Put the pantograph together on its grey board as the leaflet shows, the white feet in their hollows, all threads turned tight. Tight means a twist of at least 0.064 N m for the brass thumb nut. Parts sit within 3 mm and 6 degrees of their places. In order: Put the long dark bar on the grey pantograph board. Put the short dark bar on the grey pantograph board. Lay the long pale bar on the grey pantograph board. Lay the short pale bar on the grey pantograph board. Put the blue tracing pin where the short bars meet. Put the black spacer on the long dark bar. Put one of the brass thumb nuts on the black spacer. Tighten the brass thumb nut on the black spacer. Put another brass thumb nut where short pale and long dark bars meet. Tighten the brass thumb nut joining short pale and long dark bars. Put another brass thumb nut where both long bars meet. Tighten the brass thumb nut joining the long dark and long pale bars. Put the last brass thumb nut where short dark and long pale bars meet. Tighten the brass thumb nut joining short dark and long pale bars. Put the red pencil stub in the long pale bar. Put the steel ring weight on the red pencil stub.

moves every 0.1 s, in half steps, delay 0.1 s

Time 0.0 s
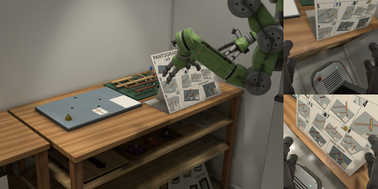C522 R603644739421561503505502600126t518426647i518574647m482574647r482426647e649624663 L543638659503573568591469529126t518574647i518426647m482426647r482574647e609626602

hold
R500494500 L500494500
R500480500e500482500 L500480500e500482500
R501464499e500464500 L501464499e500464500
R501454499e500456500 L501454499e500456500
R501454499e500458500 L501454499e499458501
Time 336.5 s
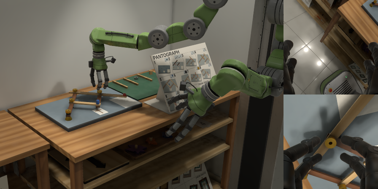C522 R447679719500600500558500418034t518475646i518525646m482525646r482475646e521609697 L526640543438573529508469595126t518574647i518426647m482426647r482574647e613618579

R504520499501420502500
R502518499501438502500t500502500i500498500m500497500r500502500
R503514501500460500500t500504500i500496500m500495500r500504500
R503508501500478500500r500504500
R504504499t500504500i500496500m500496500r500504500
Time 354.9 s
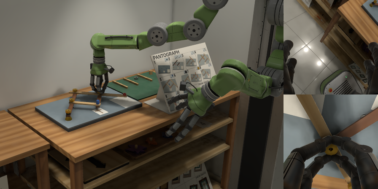C522 R447685719500600500438500422000t519497646i518506646m482505646r482496646e520606698 L526640543438573529508469595126t518574647i518426647m482426647r482574647e613618579

R502498499500608500500
R502496499501610502500e500500500
R502496499501610502500e502508499
R504496499500610500500
R504496499500608500500
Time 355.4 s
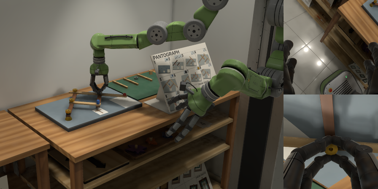C522 R447686719500600500401500513000t519497646i518506646m482505646r482496646e519604698 L526640543438573529508469595126t518574647i518426647m482426647r482574647e613619579

R502496499501608502500
R503498501501610502500
R503496501500610500500
R504496499500610500500
R502496499501608502500
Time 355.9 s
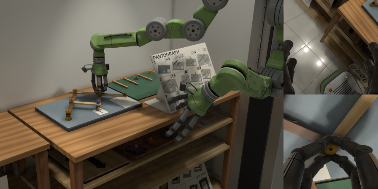C522 R447685719501600500461500592000t519497646i518506646m482505646r482496646e518600698 L526640543438573529508469595126t518574647i518426647m482426647r482574647e613619579

R504498499501608502500
R504496499500604500500
R502496499500586500500
R503498501500562500500i500467478m500465476
R504498501500532500500t500516490i500476485m500475484r500525484
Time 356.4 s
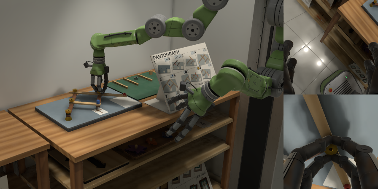C522 R447685719500600500549500587000t519497646i518506646m482505646r482496646e517597698 L526640543438573529508469595126t518574647i518426647m482426647r482574647e613619579

R504496499500510500500t500499497i500495496m500495495r500504495
R502496499t499488501i500509501m500510500r500489500
Rt499487501i500511501m500511500r500488500
Rm500510502
Rt500494501m500506501r500493501
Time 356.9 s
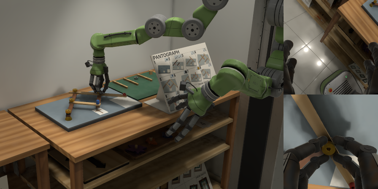C522 R447685719500600500557500582012t518485646i518513646m482513646r482487646e517597699 L526640543438573529508469595126t518574647i518426647m482426647r482574647e613619579

Rt500499500
R504498499501498502500r500499500
R504498499501486502500
R504496499500466500500
R502496499500436500500
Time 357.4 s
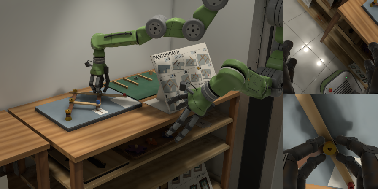C522 R447685719500600500550500587018t518483647i518517647m482517647r482483646e518597698 L526640543438573529508469595126t518574647i518426647m482426647r482574647e613619579

R502498499500412500500
R504498499500400500500
R502496499500398500500
R502498499500398500500
R502498499500400500500
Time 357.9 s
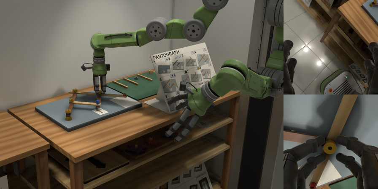C522 R447685719500600500467500594018t518483647i518517647m482517647r482483646e518600698 L526640543438573529508469595126t518574647i518426647m482426647r482574647e613619579

R504498499500398500500
R502496499500398500500
R503498501500398500500
R503498501500400500500
R504498499500398500500
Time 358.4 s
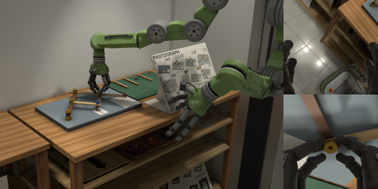C522 R447685719500600500403500526018t518483647i518517647m482517647r482483646e519603698 L526640543438573529508469595126t518574647i518426647m482426647r482574647e613619579

R504498499500398500500
R504498499500400500500
R502498499500400500500
R502498499500398500500
R502496499500398500500
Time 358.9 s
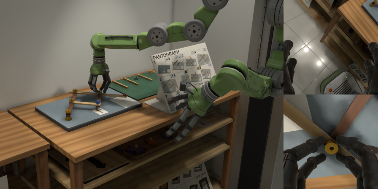C522 R447685719500600500424500435018t518483647i518517647m482517647r482483646e520606698 L526640543438573529508469595126t518574647i518426647m482426647r482574647e613619579

R504498499500398500500
R502498499500398500500
R502498499500398500500
R502496499500398500500
R502498499500398500500
